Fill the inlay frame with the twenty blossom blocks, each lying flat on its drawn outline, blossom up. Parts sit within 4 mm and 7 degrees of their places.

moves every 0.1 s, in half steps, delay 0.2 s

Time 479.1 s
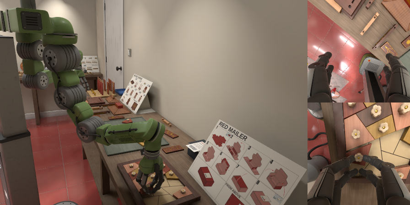C518 R502649424500600500588500547016t519485647i518517647m482507644r482491645e436602459 L358608660500600500590500456126t518574647i518426647m482426647r482574647e343568588

R496510500
R498506500
R498502500
hold
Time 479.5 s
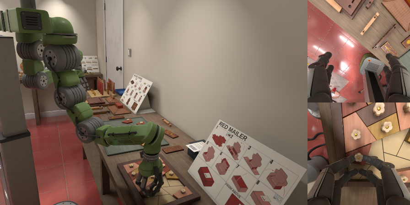C518 R502651425500600500588500547016t519485647i518517647m482507644r482491645e435603460 L357608660500600500590500456126t518574647i518426647m482426647r482574647e343568588

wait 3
R496500500
R496500502
hold
hold
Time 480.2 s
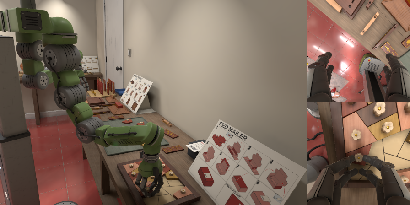C518 R502652425500600500588500547016t519485647i518517647m482507644r482491645e435603460 L357608660500600500590500456126t518574647i518426647m482426647r482574647e343568588

hold
Rt500503499i500496499
Rt500499500i500499500
Ri500501500m500501500r500499500
Rt500498500i500502500m500502500r500498500
Rt500498500i500503500m500503500r500497500
Rt500497500i500503500m500504500r500496500
Rt500494500i500507500m500510501r500492501
Rt500494500i500507500m500511502r500492502
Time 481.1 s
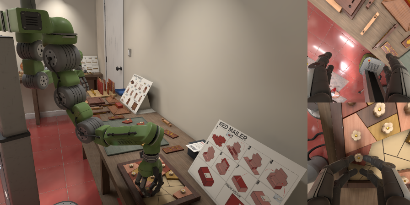C518 R502652425500600500588500547020t519482647i518519646m482510644r482488644e435603460 L357608660500600500590500456126t518574647i518426647m482426647r482574647e343568588

Rt500494500i500507500r500493502
Rm500506501r500495501
hold
Rt500501500i500501500
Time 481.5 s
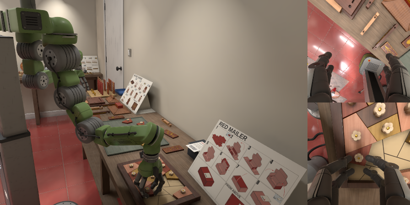C518 R502652425500600500588500547034t519475647i518525646m482521646r482480646e435603460 L357608660500600500590500456126t518574647i518426647m482426647r482574647e343568588

Ri500498500m500498500r500502500
Rt500505498i500493498m500493498r500507498
hold
R498488498t500504499i500494499
R498464498t500502500i500497500
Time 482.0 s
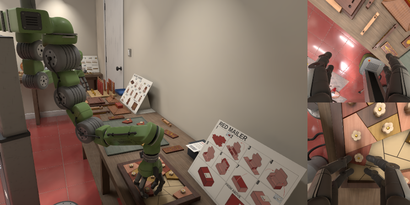C518 R502652425500600500588500547028t519478646i518523645m482518645r482482646e435603460 L357608660500600500590500456126t518574647i518426647m482426647r482574647e343568588

R497452514500498500500r500500501
R496454542500496500500t500499501i500501501m500503501r500496501
R495462574500494500500t500496501i500504501m500507502r500493501
R496468606500492500500t500496501i500505501m500508502r500492501
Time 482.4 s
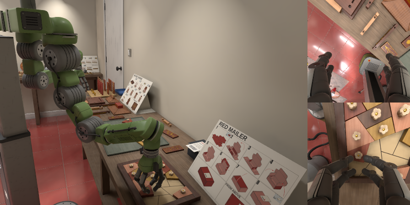C518 R501643429500600500588500548022t519481645i518519645m482515644r482484645e435602461 L358608660500600500590500456126t518574647i518426647m482426647r482574647e343568588

R495474626502492500500i500504501r500494501
R495480632502492502500
R495486632502490502500
R493494632502490500500
